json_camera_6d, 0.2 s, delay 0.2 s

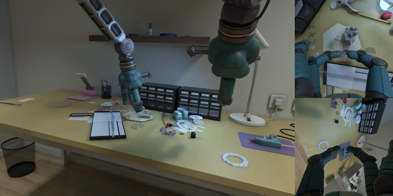R 264 -15 637, 19 62 76, 31 -77 56, 22, tips 0 -26 232, 37 164 207, 0 24 234, -37 164 207. L -64 62 1041, 15 91 38, 32 32 -89, 19, tips 0 26 208, 37 -136 226, 0 -21 211, -37 -136 226. Camera 349, 5 -97 -22
{"right": {"position": [0.264, -0.015, 0.637], "rotation": [-0.933, -0.126, 0.337, 0.306, -0.772, 0.557], "gripper": 0.022, "thumb": [0.000, -0.026, 0.232], "index": [0.037, 0.164, 0.207], "middle": [0.000, 0.024, 0.234], "ring": [-0.037, 0.164, 0.207]}, "left": {"position": [-0.064, 0.062, 1.041], "rotation": [0.937, -0.252, 0.243, 0.318, 0.323, -0.891], "gripper": 0.019, "thumb": [0.000, 0.026, 0.208], "index": [0.037, -0.136, 0.226], "middle": [0.000, -0.021, 0.211], "ring": [-0.037, -0.136, 0.226]}}

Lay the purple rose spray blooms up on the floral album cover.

{"right": {"position": [0.264, -0.015, 0.637], "rotation": [-0.933, -0.127, 0.337, 0.306, -0.772, 0.557], "gripper": 0.022, "thumb": [0.000, -0.027, 0.232], "index": [0.037, 0.164, 0.207], "middle": [0.000, 0.025, 0.235], "ring": [-0.037, 0.164, 0.207]}, "left": {"position": [-0.079, 0.071, 1.059], "rotation": [0.848, -0.305, 0.433, 0.520, 0.323, -0.791], "gripper": 0.004, "thumb": [0.000, 0.025, 0.207], "index": [0.037, -0.135, 0.227], "middle": [0.000, -0.017, 0.209], "ring": [-0.037, -0.135, 0.227]}}
